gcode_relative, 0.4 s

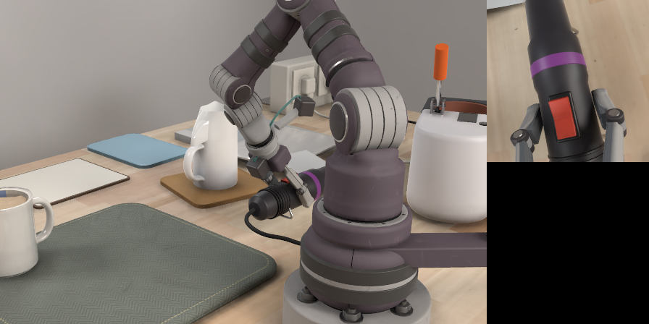R 262 51 964, 41 -40 -82, -70 -71 0, 46. Camera -676 157 1340, 94 -3 -33, -3 -100 0

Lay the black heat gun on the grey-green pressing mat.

G91 G1 X-1.5 Y2.3 Z0.4 A0.1 B0.0 C0.8 S36.9
